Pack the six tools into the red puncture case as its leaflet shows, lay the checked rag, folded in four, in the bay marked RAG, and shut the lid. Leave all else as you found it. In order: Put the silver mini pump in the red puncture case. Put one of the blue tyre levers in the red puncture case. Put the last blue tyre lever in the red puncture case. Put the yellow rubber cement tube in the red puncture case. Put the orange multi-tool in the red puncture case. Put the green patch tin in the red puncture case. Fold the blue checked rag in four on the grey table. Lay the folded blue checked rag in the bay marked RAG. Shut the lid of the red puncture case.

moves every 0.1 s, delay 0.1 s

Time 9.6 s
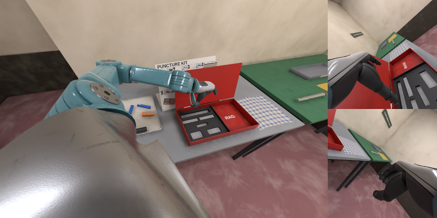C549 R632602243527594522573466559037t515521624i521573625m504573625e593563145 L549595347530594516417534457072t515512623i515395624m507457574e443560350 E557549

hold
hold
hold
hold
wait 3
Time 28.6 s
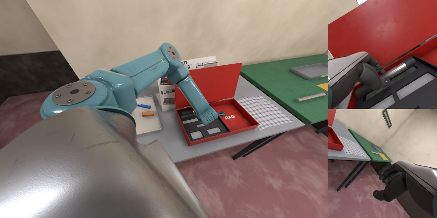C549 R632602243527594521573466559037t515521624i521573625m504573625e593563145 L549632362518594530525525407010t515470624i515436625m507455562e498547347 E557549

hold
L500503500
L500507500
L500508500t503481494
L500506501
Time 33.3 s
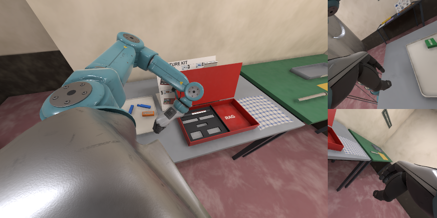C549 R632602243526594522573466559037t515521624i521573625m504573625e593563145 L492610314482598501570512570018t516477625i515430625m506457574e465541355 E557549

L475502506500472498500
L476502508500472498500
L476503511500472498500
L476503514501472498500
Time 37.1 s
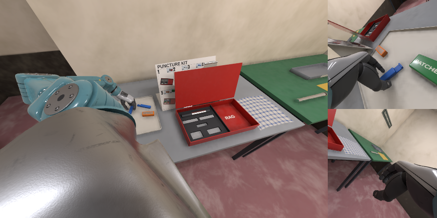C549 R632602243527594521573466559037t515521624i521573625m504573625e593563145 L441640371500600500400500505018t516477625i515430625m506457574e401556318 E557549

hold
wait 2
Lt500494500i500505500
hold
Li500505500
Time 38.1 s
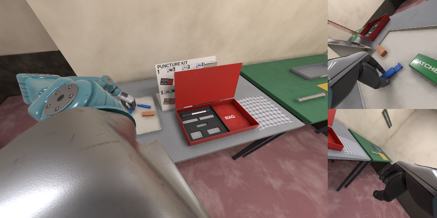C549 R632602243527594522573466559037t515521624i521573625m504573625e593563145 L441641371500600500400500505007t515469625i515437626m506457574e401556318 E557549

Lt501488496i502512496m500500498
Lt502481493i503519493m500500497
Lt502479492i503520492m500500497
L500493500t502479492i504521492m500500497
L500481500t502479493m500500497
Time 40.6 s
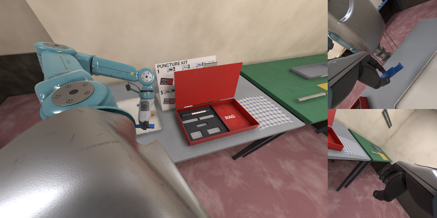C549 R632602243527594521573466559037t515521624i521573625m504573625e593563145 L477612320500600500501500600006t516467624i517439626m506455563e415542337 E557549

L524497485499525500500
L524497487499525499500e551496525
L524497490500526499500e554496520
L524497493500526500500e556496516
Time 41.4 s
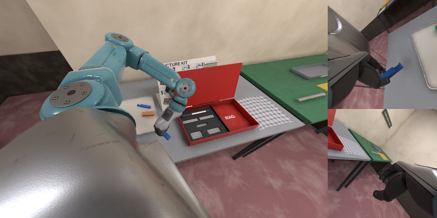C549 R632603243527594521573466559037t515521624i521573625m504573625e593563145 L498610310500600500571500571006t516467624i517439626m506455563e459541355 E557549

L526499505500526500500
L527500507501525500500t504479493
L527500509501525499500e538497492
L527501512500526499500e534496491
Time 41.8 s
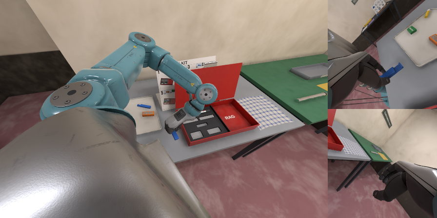C549 R632602243527594521573466559037t515521624i521573625m504573625e593563145 L509610312500600500592500539006t516467624i517439626m506455563e478541354 E557549

L527501515500526500500e530496491
L528501517500526500500
L529501519500526500500e525493490
L529502521501525499500e524488489
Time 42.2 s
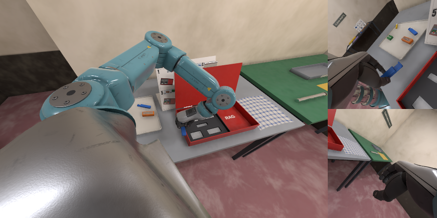C549 R632602243527594521573466559037t515521624i521573625m504573625e593563145 L521611318500600500600500501006t518467624i517439626m506455563e491539350 E557549

L528503523501525499500e520489490
L528503524500526500500
L529502525500526500500
L529502525500526499500
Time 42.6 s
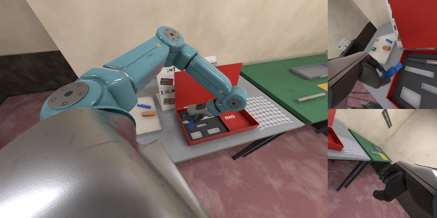C549 R632602243527594521573466559037t515521624i521573625m504573625e593563145 L533612328500600500593500464006t518467624i517439626m506455563e500536346 E557549

L529503524501526499500
L529504524501526499500
L529505524500526499500
L529506525500526499500
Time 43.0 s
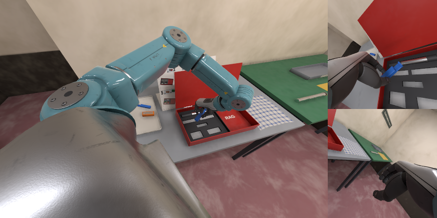C549 R632602243527594521573466559037t515521624i521573625m504573625e593563145 L546613339500600500573500431006t518467624i517439626m506455563e504535344 E557549

L529507524500526500500
L528508523500526500500
L524514520500522499500
L518524516500516499500
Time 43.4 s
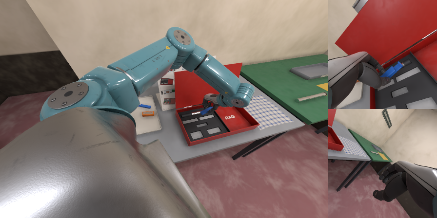C549 R632602243527594521573466559037t515521624i521573625m504573625e593563145 L558616349499600500542500409006t518467624i517439626m506455563e506536342 E557549

L512531510500510499500
L505533504500505499500
L500530500
L499523499
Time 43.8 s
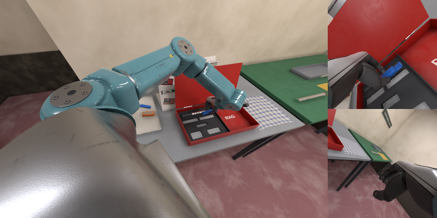C549 R632602243527594521573466559037t515521624i521573625m504573625e593563145 L564627354499600500526500403006t518467624i517439626m506455563e509542341 E557549

L500514500
hold
hold
hold
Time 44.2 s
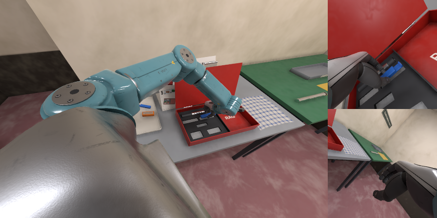C549 R632602243527594521573466559037t515521624i521573625m504573625e593563145 L564634354500600500526500403006t518467624i517439626m506455563e510547340 E557549

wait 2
L500503499500500501500
L499506499500501502500
L499507499500501502500
L500505500500501502500
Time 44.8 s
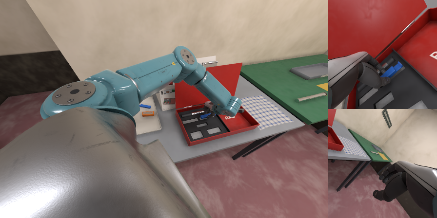C549 R632602243527594521573466559037t515521624i521573625m504573625e593563145 L563635354499600500526500403006t518467624i517439626m506455563e510547339 E557549

L500504500t502480493
L499503500
L499502500
L500501500
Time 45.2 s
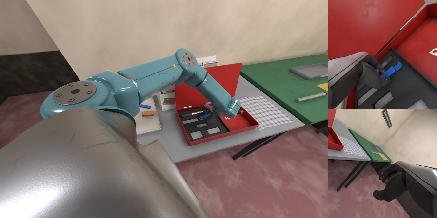C549 R632602243527594521573466559037t515521624i521573625m504573625e593563145 L563637354497600500525501403006t518467624i517439626m506455563e511549338 E557549

hold
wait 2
Lt501490497i501511496
Lt501500500i500501500
Lt500501500i500499500
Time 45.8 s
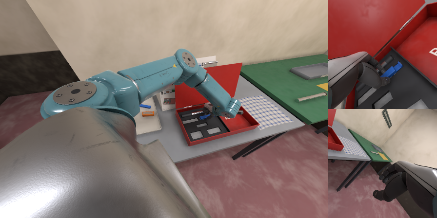C549 R632602243527594521573466559037t515521624i521573625m504573625e593563145 L563637354497600500525501403006t518468624i517438626m506455563e511549338 E557549

Lt500501500i500498500
Lt500501500i500498500
Lt500502500i500498500
Lt499507500i500494500m500501504
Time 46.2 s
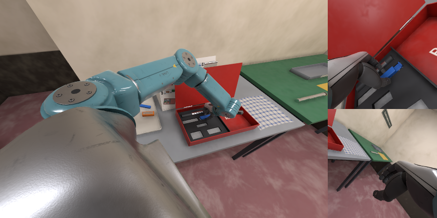C549 R632602243527594521573466559037t515521624i521573625m504573625e593563145 L563637354497600500525501403009t518470625i517436626m506455563e511549338 E557549

Lt498506500i499495500m500501507
Lm500502507
Li498499500m500500506
Lt499500500m500500504
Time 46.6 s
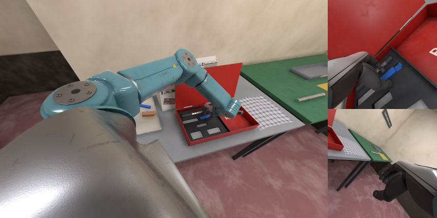C549 R632602243527594521573466559037t515521624i521573625m504573625e593563145 L563637354497600500525501403017t516476625i516431626m506457569e511549338 E557549

hold
L500500499m500500502
hold
L500493499
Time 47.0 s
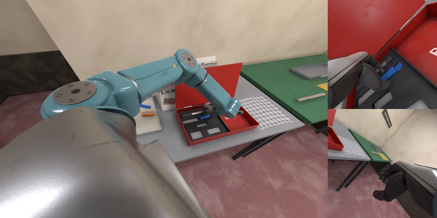C549 R632602243527594521573466559037t515521624i521573625m504573625e593563145 L563637353497600500525501403017t516476625i515430626m507457574e511549338 E557549

L500481499
L500467500
L499456499500499500500
L491458493499494501500
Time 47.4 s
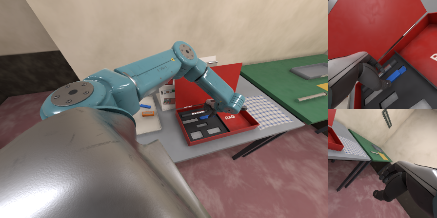C549 R632602243527594522573466559037t515521624i521573625m504573625e593563145 L563627353497600500525501403017t515476625i515430626m507457574e510544340 E557549

L479469483499488502500
L470481476499483503500
L467488474498482504500
L467492474498481504500
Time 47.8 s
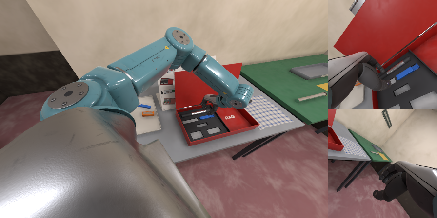C549 R632602243527594522573466559037t515521624i521573625m504573625e593563145 L554615345495600498542501409017t515476625i515430626m507457574e506536343 E557549

L467494474498481504500
L467495474498481503500
L467496474497481503500e493499504
L466498474497481503500e492493504
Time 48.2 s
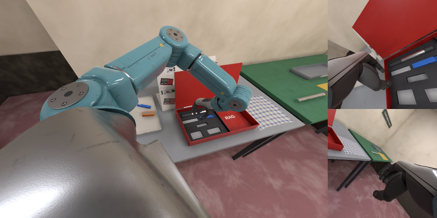C549 R632602243527594522573466559037t515521624i521573625m504573625e593563145 L540612334492599494565500424017t515476625i515430626m507457574e502535345 E557549

L467498474497481503500e493493503
L467498475497480503500e488497506
L467499477497480503500
L468499480496481502500
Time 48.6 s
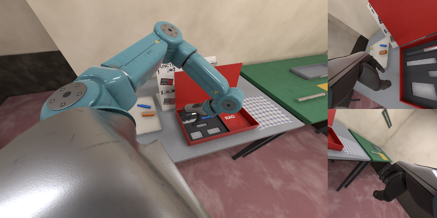C549 R632603243527594522573466559037t515521624i521573625m504573625e593563145 L526611323492599488584500445017t515476625i515430626m507457574e498533347 E557549

L469499484496481502500
L470500487496481502500
L471501491496481502500
L472500495496481501500
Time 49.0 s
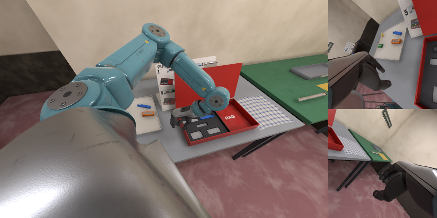C549 R632603243527594522573466559037t515521624i521573625m504573625e593563145 L513610316494598480595500470017t515476625i515430626m507457574e488535351 E557549

L473501498497482501500
L473501501497482501500
L474502504496482500500
L475502508496482500500
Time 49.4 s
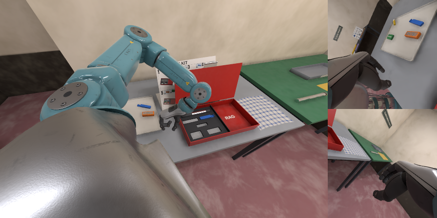C549 R632603243526594522573466559037t515521624i521573625m504573625e593563145 L501611316500597475600500498017t515476625i515430626m507457574e473536355 E557549

L476503511497481500500
L477503515497481500500
L478504518497482500500
L479504521497482499500
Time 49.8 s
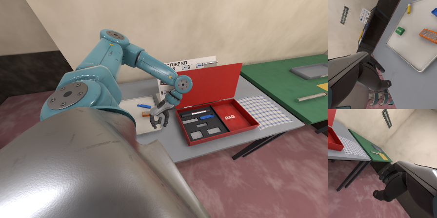C549 R632603243526594522573466559037t515521624i521573625m504573625e593563145 L491612321508595471597500525017t515476625i515430626m507457574e453539355 E557549

L480505524497482499500
L480505528497482499500
L481506531497482499500
L482506534498482498500
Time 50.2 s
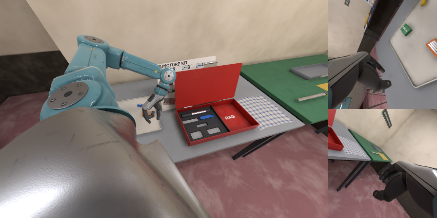C549 R632603243527594522573466559037t515521624i521573625m504573625e593563145 L483614332518594469586500551017t515476625i515430626m507457574e435541350 E557549

L483506537498482498500
L483507539498482498500
L484508539498481498500
L484508538498481498500
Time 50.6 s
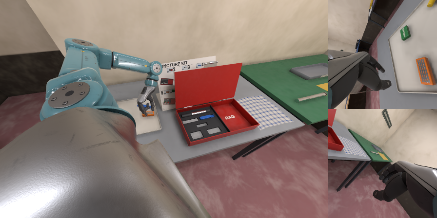C549 R632603243527594522573466559037t515521624i521573625m504573625e593563145 L476617348529592472569500572017t515476625i515430626m507457574e427542346 E557549

L484507538499482498500
L483508538499482497500
L484509539499482497500
L484510538499482498500
